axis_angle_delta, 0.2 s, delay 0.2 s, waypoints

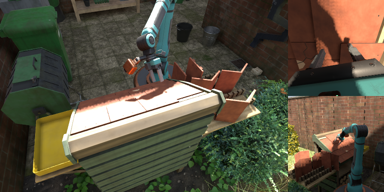R 543 202 955, 28 53 -80, 28 75 60, 72. Base. Camera 1204 502 1630, -57 -34 -75, -51 86 0

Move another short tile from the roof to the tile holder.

position: 4.3 -0.9 0.2; rotation: 0.48 0.02 -0.88 13.1
base: 0.0 0.0 0.0
